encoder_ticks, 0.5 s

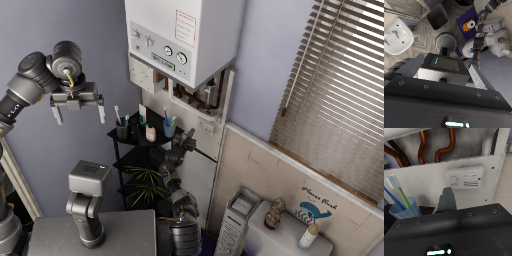R joints 38 9 -27 58 45 -20 12, 794 -390 1102, 85 -52 -6, -51 -86 7, 0. L joints 167 2 -123 62 31 115 -96, 316 24 1703, 0 0 -100, 0 -100 0, 110. Torso joints 915. Camera -424 -175 2448, 67 -12 -73, -11 -99 6
2481,2152,1743,2704,2557,1819,2186,0,3943,2073,649,2758,2396,3358,960,110,915

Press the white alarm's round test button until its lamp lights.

2517,2150,1759,2622,2520,1855,2220,0,3942,2073,649,2758,2396,3358,960,110,915
